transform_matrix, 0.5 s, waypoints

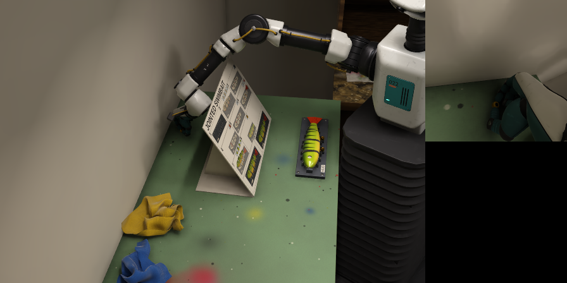R 361 -681 -4, -2 -6 -100, -28 -96 6, 4, tips 17 32 106, 18 58 108, 7 44 74, -10 40 66, -21 40 59. Base. Camera 1463 481 1226, -57 -53 -63, -64 76 -5
matrix: 0.960 -0.280 -0.018 0.361 -0.280 -0.958 -0.060 -0.681 0.000 0.062 -0.998 -0.004; gripper: 0.004; thumb: 0.017 0.032 0.106; index: 0.018 0.058 0.108; middle: 0.007 0.044 0.074; ring: -0.010 0.040 0.066; little: -0.021 0.040 0.059
base: 0.000 0.000 0.000

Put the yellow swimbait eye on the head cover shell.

matrix: 0.960 -0.280 -0.020 0.360 -0.281 -0.958 -0.061 -0.682 -0.002 0.064 -0.998 -0.006; gripper: 0.000; thumb: 0.018 0.034 0.105; index: 0.019 0.054 0.106; middle: 0.007 0.044 0.072; ring: -0.010 0.040 0.064; little: -0.021 0.040 0.056
